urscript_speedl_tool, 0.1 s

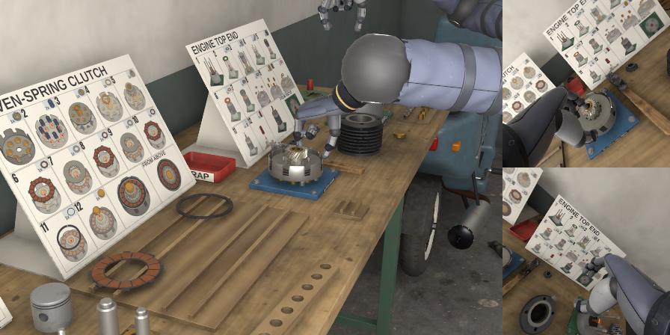R 212 239 1475, 0 100 0, -92 0 39, 54, tips 15 12 125, 24 81 126, 6 82 125, -10 40 66, -22 39 59. L 126 444 1213, -10 99 13, 83 16 -54, 29, tips 15 -17 124, 15 -77 126, 6 -43 74, -10 -40 65, -22 -40 58. Base. Camera 532, 0 37 93, 100 0 0

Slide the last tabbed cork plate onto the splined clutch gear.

speedl(in_tool([0.000, 0.000, 0.000, 0.00, 0.00, 0.00]), a=5) # right
rq_move(111) # right
set_thumb([0.000, 0.000, 0.000]) # right
set_index([0.000, 0.000, 0.000]) # right
set_middle([0.000, 0.000, 0.000]) # right
set_ring([0.000, 0.000, 0.000]) # right
set_little([0.000, 0.000, 0.000]) # right
speedl(in_tool([0.003, -0.009, -0.052, 0.00, 0.00, 0.00]), a=5) # left
rq_move(180) # left
set_thumb([0.000, 0.000, 0.000]) # left
set_index([0.000, 0.000, 0.000]) # left
set_middle([0.000, 0.000, 0.000]) # left
set_ring([0.000, 0.000, 0.000]) # left
set_little([0.000, 0.000, 0.000]) # left
set_base([0.000, 0.000, 0.00])
